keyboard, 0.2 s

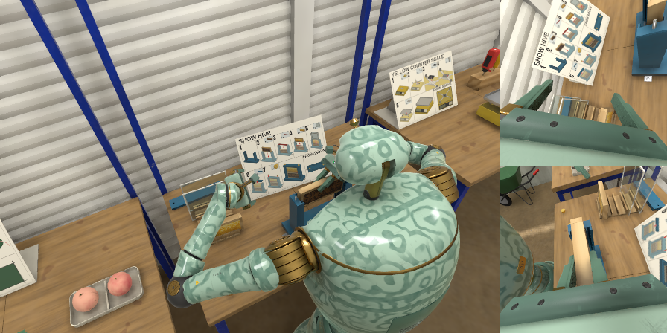R 176 902 793, -69 65 -33, -43 0 90, 24. L -92 854 768, 24 64 73, 29 67 -68, 110. Base. Camera 1139, -7 70 71, 100 9 0

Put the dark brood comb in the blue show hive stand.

R> f8 i1 l1 x10
